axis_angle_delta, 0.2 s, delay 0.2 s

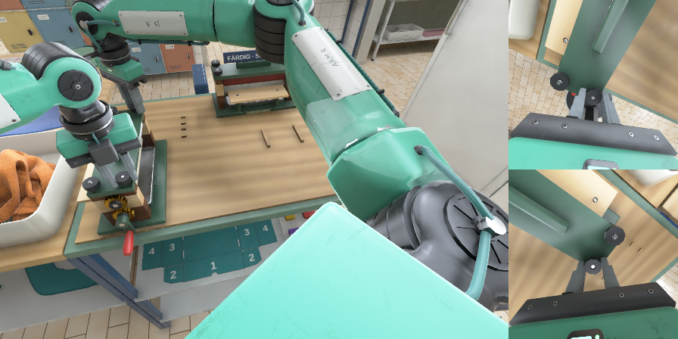R 738 -221 166, 1 0 -100, 98 21 1, 29. L 523 -91 165, 1 0 -100, -26 -97 0, 27. Base. Head -44 47. Camera 114 -57 535, 49 -47 -74, -69 -72 0

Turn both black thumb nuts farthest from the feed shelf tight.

right position: 0.1 0.1 0.0; rotation: 0.02 0.01 -1.00 56.5; gripper: 0.0
left position: 0.0 0.0 0.0; rotation: 0.01 0.01 -1.00 56.5; gripper: 0.0
base: 0.0 0.0 0.0
